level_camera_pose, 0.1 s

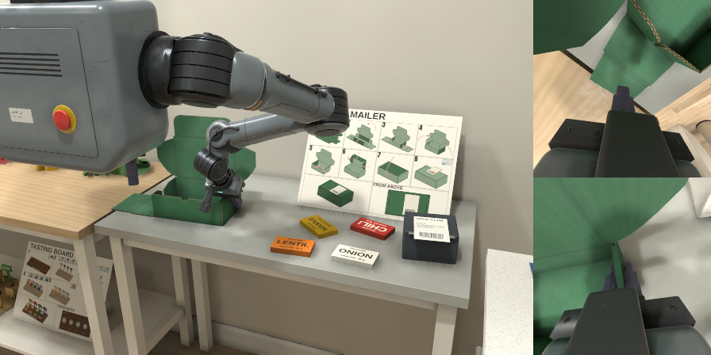R -109 585 1290, 21 78 59, 94 1 -34, 14. L -414 539 1364, 0 100 1, 13 1 -99, 0. Base. Camera 616, -1 37 93, 100 3 0
R473646573521578559594501466014 L397635591500600501513501401000 B500500500

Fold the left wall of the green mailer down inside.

R473647572521577561594500467013 L388639595499600500529501404000
